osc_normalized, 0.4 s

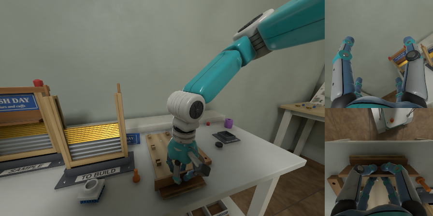R 328 -240 31, 0 0 -100, 89 46 0, 14, tips 0 -14 123, 15 0 123, 0 13 124, -13 0 123. L 388 323 533, 93 -36 -7, -36 -93 8, 126, tips 0 73 123, 73 0 123, 0 -73 123, -73 0 123. Base. Head -34 17. Camera 153 -53 318, 79 -54 -30, -57 -82 0

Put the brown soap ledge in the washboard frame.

[0.000, -0.002, 0.007, 0.000, 0.000, 0.000, 1.00, 0.000, 0.048, -0.028, -0.075, 0.000, -0.045, 0.000, -0.080, -0.050, 0.077, 0.000, -0.048, 0.000, 0.000, 0.000, 0.000, 0.000, 0.000, -1.00, 0.000, 0.000, 0.000, 0.000, 0.000, 0.000, 0.000, 0.000, 0.000, 0.000, 0.000, 0.000, 0.000, 0.000, 0.000, 0.000, 0.000]
